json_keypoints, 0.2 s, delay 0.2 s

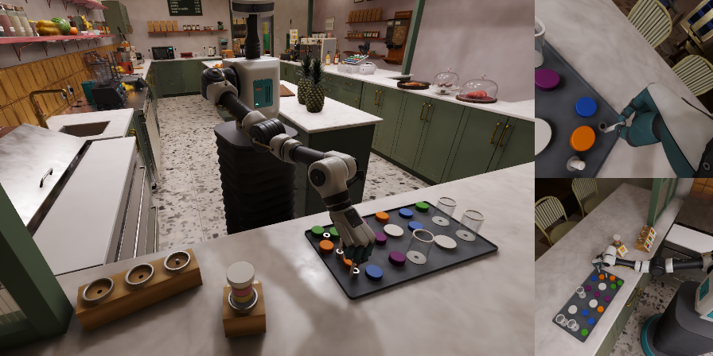R 730 -114 81, 0 0 -100, 100 5 0, 0, tips 15 38 124, 17 56 126, 7 43 71, -10 40 63, -21 39 57. Base. Camera 1051 -531 580, -77 42 -48, 49 87 -2
{"arm": {"points": [729.9, -114.3, 200.9, 720.3, -114.5, 80.9, 740.3, -113.5, 81.0], "thumb": [14.7, 38.0, 124.3], "index": [16.5, 56.0, 125.8], "middle": [6.6, 43.5, 70.8], "ring": [-9.5, 40.1, 62.8], "little": [-20.7, 38.9, 56.5]}, "base": [0.0, 0.0, 0.000]}

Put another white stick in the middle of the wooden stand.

{"arm": {"points": [712.6, -133.1, 243.9, 703.2, -133.0, 123.9, 723.1, -132.2, 124.0], "thumb": [16.8, 48.6, 120.8], "index": [18.0, 44.8, 121.8], "middle": [6.6, 43.5, 66.7], "ring": [-9.5, 40.1, 58.8], "little": [-20.7, 38.9, 54.5]}, "base": [0.0, -0.1, 0.000]}
